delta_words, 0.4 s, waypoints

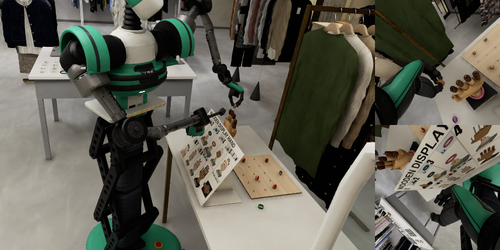R 95 677 1274, -32 12 94, 29 96 -2, 28, tips 15 25 124, 21 69 125, 4 68 125, -12 69 122, -28 71 109. L 328 677 1517, 4 100 2, -99 4 -11, 7, tips 15 -36 124, 24 -60 125, 6 -56 125, -10 -43 56, -22 -42 51. Base. Camera 937, 5 48 88, 100 -10 0

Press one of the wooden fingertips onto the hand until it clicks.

R right 0 open 1t500500500m500500500r500500500l500500500 L left 28 down 50 away 10 tipaway 1 ccw 8 close 7t501488496i498508497m500504498r500501500l501501501 B500500500
